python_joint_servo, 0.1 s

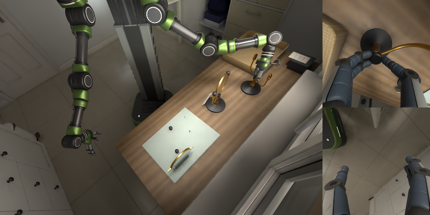R joints -1 51 24 0 -115 1, 646 -212 -9, 0 0 -100, 100 0 0, 126, tips 0 -75 146, 12 74 147, -12 74 147. L joints 88 46 56 41 -108 88, 167 844 126, -1 0 -100, 97 -26 -1, 21, tips 0 20 144, 12 -18 146, -12 -17 146. Torso joints 566. Base. Camera 948 405 946, -53 -17 -83, -11 98 -13
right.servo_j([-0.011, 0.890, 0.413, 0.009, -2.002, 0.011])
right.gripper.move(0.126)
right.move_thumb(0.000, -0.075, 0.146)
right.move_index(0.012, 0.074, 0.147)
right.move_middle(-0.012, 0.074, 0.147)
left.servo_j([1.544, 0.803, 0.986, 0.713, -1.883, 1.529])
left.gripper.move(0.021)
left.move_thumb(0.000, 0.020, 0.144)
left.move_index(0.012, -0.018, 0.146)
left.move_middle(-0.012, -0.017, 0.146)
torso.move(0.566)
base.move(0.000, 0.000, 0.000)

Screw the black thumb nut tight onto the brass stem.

right.servo_j([-0.010, 0.890, 0.414, 0.008, -2.002, 0.010])
left.servo_j([1.543, 0.817, 0.962, 0.713, -1.913, 1.481])
left.gripper.move(0.023)
left.move_thumb(0.000, 0.022, 0.144)
left.move_index(0.012, -0.020, 0.146)
left.move_middle(-0.012, -0.019, 0.146)
